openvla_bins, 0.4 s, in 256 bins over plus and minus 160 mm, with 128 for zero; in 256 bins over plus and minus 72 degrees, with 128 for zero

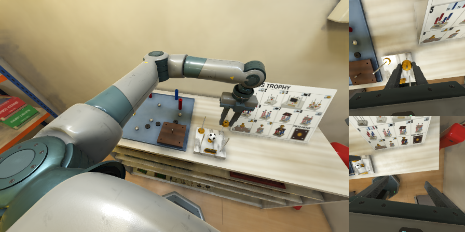R 548 37 295, 0 66 75, 88 35 -31, 128. L 257 33 579, 1 66 75, 98 16 -15, 37. Head 28 49. Camera 604, 0 -66 -75

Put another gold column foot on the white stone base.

128 128 128 128 128 128 255 128 162 167 128 128 128 53 128 128
